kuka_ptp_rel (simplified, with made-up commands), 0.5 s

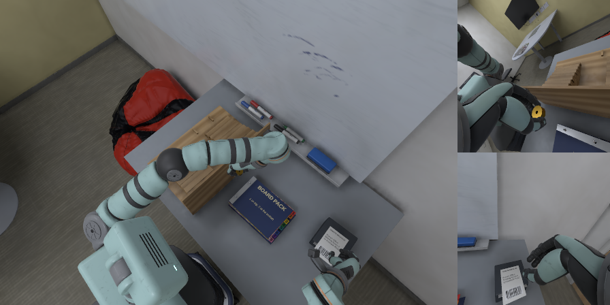R joints 77 96 -34 122 101 -93 129, 547 -302 1035, 32 39 -87, 77 -64 0, 13, tips 12 26 104, 18 52 105, 3 52 105. L joints 142 20 -135 50 -98 162 -75, 539 82 1001, -3 4 -100, 81 -59 -5, 18, tips 13 -25 104, 20 -56 105, 5 -55 105. Torso joints 132. Base. Camera 307 -203 1872, 26 37 -89, 72 -69 -8

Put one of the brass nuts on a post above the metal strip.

R: PTP_REL {A1 -0.28, A2 0.27, A3 0.08, A4 0.05, A5 -0.07, A6 0.41, A7 -0.20}
R: GRIP(12.9)
L: PTP_REL {A1 -6.72, A2 15.34, A3 28.64, A4 20.02, A5 2.89, A6 -9.50, A7 45.35}
L: GRIP(3.0)
L: SET_thumb({thumb_x -1.0, thumb_y -0.6, thumb_z -0.7})
